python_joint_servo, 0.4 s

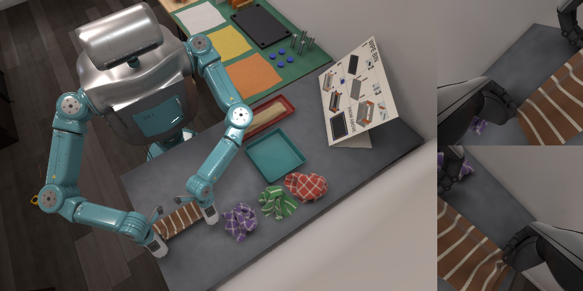R joints 70 42 -67 93 53 -77 46, 563 -230 802, -28 0 -96, 96 1 -28, 0, tips 16 43 122, 22 57 124, 4 57 123. L joints 85 3 -88 69 55 -77 70, 562 -27 802, -28 0 -96, -96 -1 28, 0, tips 15 -45 122, 21 -56 125, 4 -51 123. Torso joints 234. Base. Camera 757 -40 1781, -40 19 -90, 51 86 -5
right.servo_j([1.228, 0.742, -1.169, 1.615, 0.926, -1.348, 0.806])
right.gripper.move(0.000)
right.move_thumb(0.016, 0.043, 0.122)
right.move_index(0.022, 0.057, 0.124)
right.move_middle(0.004, 0.057, 0.123)
left.servo_j([1.483, 0.059, -1.539, 1.209, 0.967, -1.352, 1.219])
left.gripper.move(0.000)
left.move_thumb(0.015, -0.045, 0.122)
left.move_index(0.021, -0.056, 0.125)
left.move_middle(0.004, -0.051, 0.123)
torso.move(0.234)
base.move(0.000, 0.000, 0.000)

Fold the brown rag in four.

right.servo_j([1.250, 0.784, -1.138, 1.716, 0.864, -1.343, 0.854])
right.move_thumb(0.016, 0.051, 0.119)
right.move_index(0.021, 0.049, 0.121)
right.move_middle(0.004, 0.056, 0.123)
left.servo_j([1.551, 0.095, -1.559, 1.331, 0.897, -1.369, 1.314])
left.move_thumb(0.017, -0.054, 0.119)
left.move_index(0.020, -0.047, 0.121)
torso.move(0.236)
